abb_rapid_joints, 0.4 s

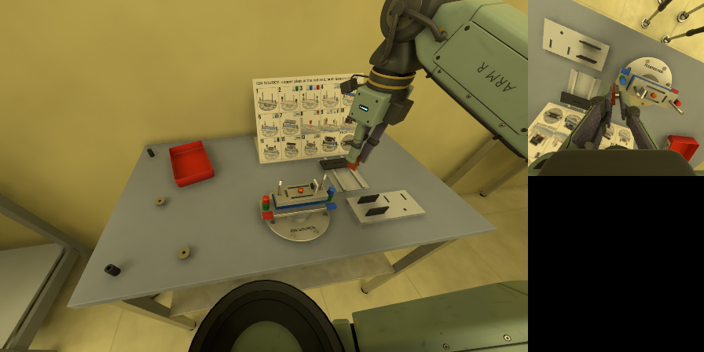R joints 89 112 -59 106 -60 110 -5, 571 -198 1069, 2 -2 -100, -54 84 -3, 11. Torso joints 598. Base. Head 2 45. Camera 237 3 1329, 70 2 -71, 3 -100 0
MoveAbsJ [89.0,112.4,-59.2,105.6,-60.0,110.4,-4.7], vmax, fine, tool0;
g_MoveTo 11.4;
Set_torso [597.6];
Set_base [0.0,0.0,0.0];
Set_head [1.8,45.4];

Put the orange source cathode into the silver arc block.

MoveAbsJ [87.6,111.8,-56.9,106.3,-59.2,111.6,-17.5], vmax, fine, tool0;
g_MoveTo 7.7;
Set_base [-0.1,-0.1,0.0];
